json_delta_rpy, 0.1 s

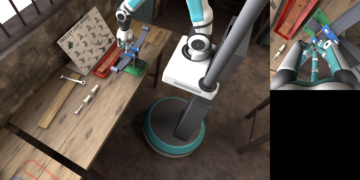R 484 35 1057, 0 -1 -100, -98 19 0, 13, tips 0 -14 146, 13 -4 146, 9 12 146, -9 12 146, -14 -4 146. Base. Camera 33 795 1923, 24 -47 -85, -89 -45 0

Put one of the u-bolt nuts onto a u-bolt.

{"arm": {"position": {"x": 0.2, "y": 0.7, "z": -1.0}, "grip": 0.00}}
